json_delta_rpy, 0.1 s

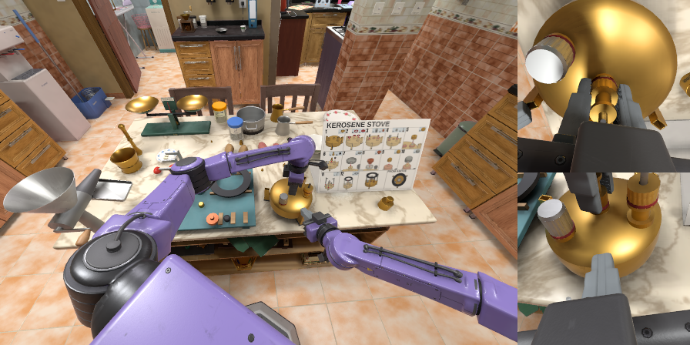R 489 70 94, 56 66 -50, 77 -64 1, 0. L 558 150 106, 0 0 -100, 94 35 0, 28. Base. Head 31 49. Camera 114 39 701, 56 34 -75, 51 -86 0

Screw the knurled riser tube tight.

{"left": {"grip": 0.45}}
